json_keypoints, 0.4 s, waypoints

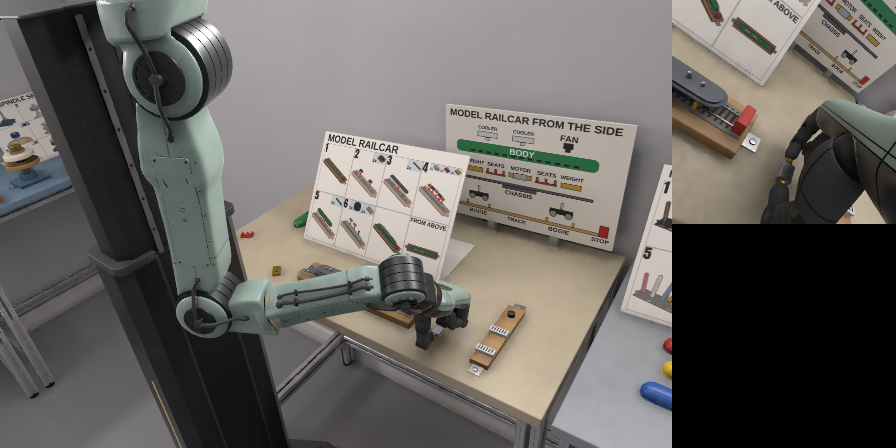R 307 275 12, 0 3 -100, 6 100 3, 20, tips 23 29 129, 23 83 130, 8 52 77, -13 50 68. Base. Camera 684 -371 723, -60 62 -51, 76 64 -12
{"arm": {"points": [306.7, 271.3, 131.9, 305.5, 255.3, 11.3, 307.9, 295.0, 12.6], "thumb": [22.9, 28.8, 128.6], "index": [22.7, 82.8, 130.4], "middle": [8.0, 52.5, 77.2], "ring": [-13.4, 50.5, 68.5]}, "base": [0.0, 0.0, 0.000]}

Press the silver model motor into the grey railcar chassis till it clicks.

{"arm": {"points": [321.8, 271.2, 148.2, 320.5, 262.5, 27.9, 323.5, 287.6, 28.7], "thumb": [23.1, 33.8, 126.6], "index": [23.6, 76.4, 128.4], "middle": [8.0, 53.4, 76.1], "ring": [-13.4, 50.6, 68.0]}, "base": [0.1, 0.0, 0.000]}
